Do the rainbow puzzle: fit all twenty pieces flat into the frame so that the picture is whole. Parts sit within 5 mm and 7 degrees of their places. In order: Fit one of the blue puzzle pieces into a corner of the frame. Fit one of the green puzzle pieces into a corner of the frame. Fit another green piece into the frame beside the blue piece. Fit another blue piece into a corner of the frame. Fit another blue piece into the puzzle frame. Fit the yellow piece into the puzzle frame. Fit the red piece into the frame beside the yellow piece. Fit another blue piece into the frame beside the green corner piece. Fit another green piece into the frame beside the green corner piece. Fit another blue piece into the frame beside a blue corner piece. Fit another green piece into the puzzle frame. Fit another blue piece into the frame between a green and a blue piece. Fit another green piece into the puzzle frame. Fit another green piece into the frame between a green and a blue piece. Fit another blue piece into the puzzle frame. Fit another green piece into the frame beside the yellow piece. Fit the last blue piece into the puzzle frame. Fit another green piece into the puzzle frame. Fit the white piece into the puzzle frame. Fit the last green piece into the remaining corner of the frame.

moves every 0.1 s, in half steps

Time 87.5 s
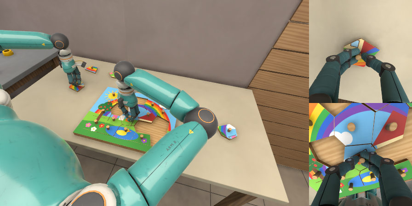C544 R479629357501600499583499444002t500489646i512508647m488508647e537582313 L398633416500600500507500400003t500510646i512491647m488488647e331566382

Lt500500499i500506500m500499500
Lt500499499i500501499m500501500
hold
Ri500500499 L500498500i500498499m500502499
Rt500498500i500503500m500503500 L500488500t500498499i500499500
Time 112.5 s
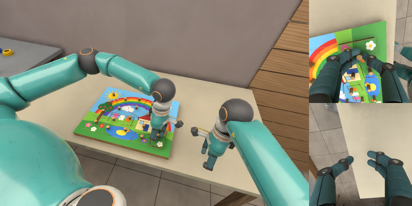C544 R553621306500600500534500594031t500475645i512523647m488524647e553567232 L510628331500600500452500412003t500512646i512491646m488491647e446571370

L500510500
L500508500
L500506500
L500504500
L500504500
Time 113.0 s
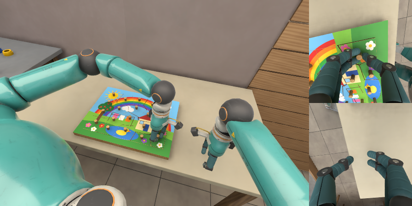C544 R553621306500600500534500594031t500475645i512523647m488524647e553567232 L510630331500600500452500412003t500512646i512491646m488491647e446572371

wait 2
L500502502
Lt500502500i500497500m500497500
Lt500508500i500490500m500491500
L500500502t500512500i500486500m500486500
L500496502t500512500
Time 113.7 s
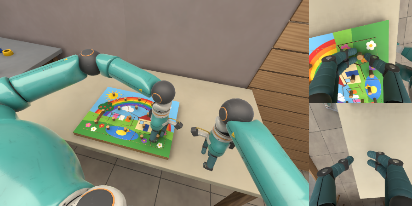C544 R553621306500600500534500594031t500475645i512523647m488524647e553567232 L510630332500600500452500412021t500520646i512482646m488482646e446572371

L500490500t500510500
L500478498t500504500
L496470496t500501500
L487470487t500499500
L477470477
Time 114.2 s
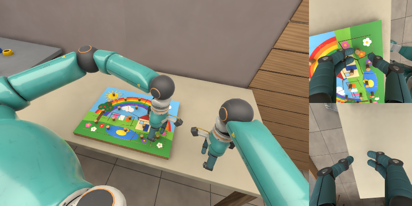C544 R553621306500600500534500594031t500475645i512523647m488524647e553567232 L508624330500600500452500412031t500525646i512477646m488477646e445569371

L464462462t500499500e488466503
L451456451
L445460445
L447470447
L455476457
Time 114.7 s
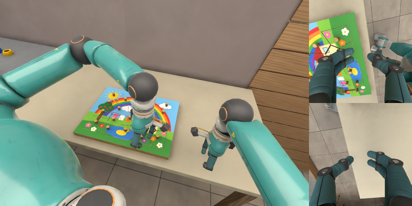C544 R553621306500600500534500594031t500475645i512523647m488524647e553567232 L495614317500600501452501412030t500525645i512477646m488477646e443561371

L466482466
L477488477
L487494485
L494498492
hold
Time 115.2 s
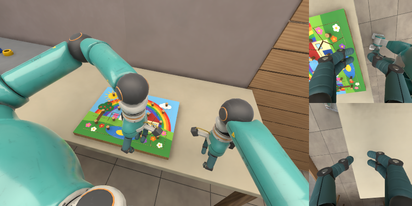C544 R553621306500600500534500594031t500475645i512523647m488524647e553567232 L490612312500600500452500412030t500525645i512477646m488477646e442559370

hold
hold
hold
hold
hold
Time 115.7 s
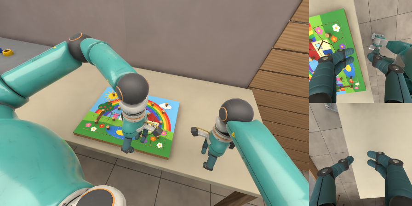C544 R553621306500600500534500594031t500475645i512523647m488524647e553567232 L490612312500600500452500412030t500525645i512477646m488477646e442559370

hold
hold
hold
hold
hold
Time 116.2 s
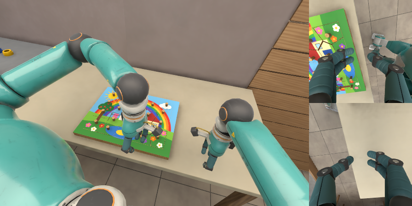C544 R553621306500600500534500594031t500475645i512523647m488524647e553567232 L490612312500600500452500412030t500525645i512477646m488477646e442559370

done
